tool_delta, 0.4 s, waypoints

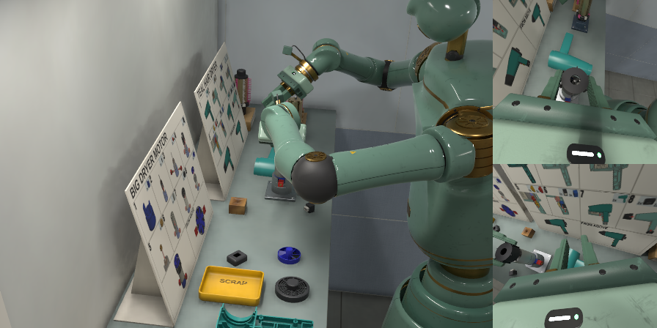R 81 673 1663, -74 61 -28, -35 0 94, 24. L 115 706 1483, 11 63 77, 99 0 -15, 47. Base. Camera 851, 1 46 89, 100 -3 0

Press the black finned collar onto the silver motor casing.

L493499507500500500490 B500500500
